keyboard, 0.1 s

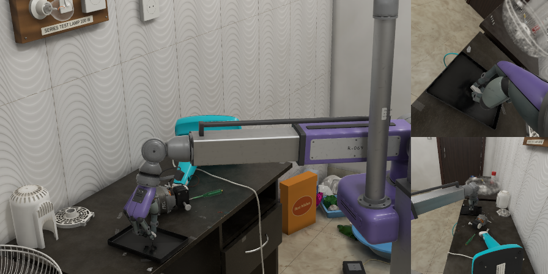R -192 864 1496, 14 97 19, -56 24 -79, 6, tips 16 35 121, 24 57 122, 3 55 122, -8 29 63, -17 31 56. Camera 898, -2 37 93, 100 5 0

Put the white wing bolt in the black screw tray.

> x6 thumb -2 -7 5 index 0 3 1 middle 0 3 2
